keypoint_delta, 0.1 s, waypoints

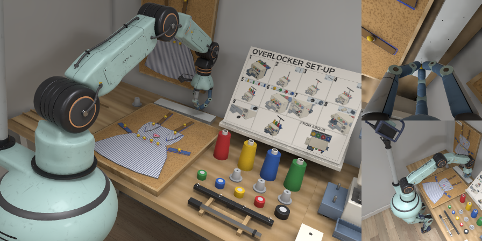R 138 621 1246, -1 100 0, 53 1 85, 5, tips 0 -11 147, 8 5 146, -10 6 147. Base. Camera 668, 5 49 87, 100 -9 0

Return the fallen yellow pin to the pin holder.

R492493492505500505500500496t500505498i494497497m507497497 B500500500
